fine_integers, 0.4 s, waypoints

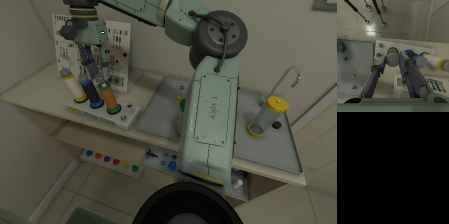R 545 362 1055, -21 -2 -98, -9 100 0, 33. Base. Head 18 49. Camera 230 24 1326, 62 20 -75, 31 -95 0
54477,36180,105541,1262,-29276,184,3337,0,0,0,3131,8548

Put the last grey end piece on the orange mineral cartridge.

54751,36093,103429,1264,-29278,190,2521,-16,-10,0,3123,8536
